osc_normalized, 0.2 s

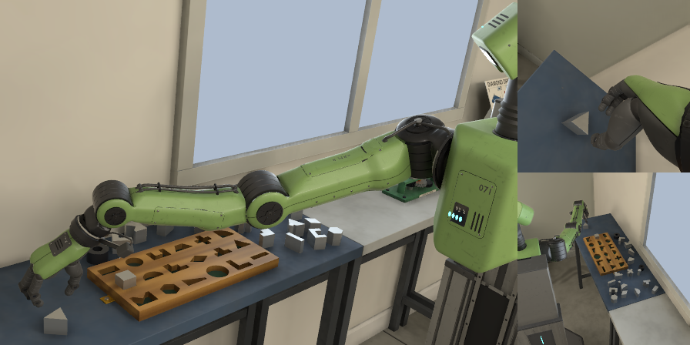R 717 -454 78, -11 -31 -94, 99 -13 -7, 42, tips 15 19 124, 24 75 125, 6 75 125, -10 40 66. Camera 1143 562 786, -62 -70 -37, -77 62 12

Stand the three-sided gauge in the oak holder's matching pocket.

[0.004, 0.041, -0.069, 0.011, -0.009, 0.002, 0.13, 0.000, 0.000, 0.000, 0.000, 0.000, 0.000, 0.000, 0.000, 0.000, 0.000, 0.000, 0.000]
